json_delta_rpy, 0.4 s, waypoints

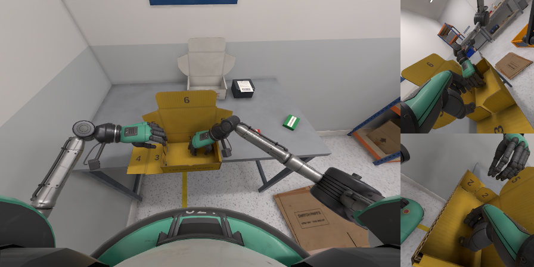R 387 -1 868, 2 0 -100, 2 100 0, 33, tips 15 22 125, 21 71 126, 4 70 125, -12 70 122, -27 72 109. L 367 164 972, 22 -38 -90, -11 91 -41, 31, tips 15 -24 124, 21 -70 125, 4 -70 125, -12 -71 121, -28 -72 109. Base. Head 0 52. Camera 86 0 1417, 60 0 -80, 0 -100 0

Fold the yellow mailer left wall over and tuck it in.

{"right": {"position": {"x": 0.3, "y": -0.4, "z": -2.1}, "rotation": {"roll": -0.3, "pitch": -0.1, "yaw": 0.0}, "grip": 0.35, "thumb": {"thumb_x": 0.0, "thumb_y": -0.5, "thumb_z": -0.5}, "index": {"index_x": -1.0, "index_y": 0.2, "index_z": 0.0}, "middle": {"middle_x": 0.0, "middle_y": 0.2, "middle_z": 0.1}, "little": {"little_x": -0.2, "little_y": -0.1, "little_z": 0.0}}, "left": {"position": {"x": -7.2, "y": 8.9, "z": 0.1}, "rotation": {"roll": 0.0, "pitch": 0.0, "yaw": 2.0}, "grip": 0.41, "thumb": {"thumb_x": 0.0, "thumb_y": 6.0, "thumb_z": 0.0}, "index": {"index_x": 0.0, "index_y": -6.0, "index_z": 0.0}, "middle": {"middle_x": 0.0, "middle_y": -6.0, "middle_z": 0.0}, "ring": {"ring_x": -1.0, "ring_y": -6.0, "ring_z": 0.0}, "little": {"little_x": 0.0, "little_y": -6.5, "little_z": 0.0}}, "base": {"forward": 0.1, "left": 0.1, "turn_left": 0.0}, "head": {"pan": -0.1, "tilt": 0.0}}
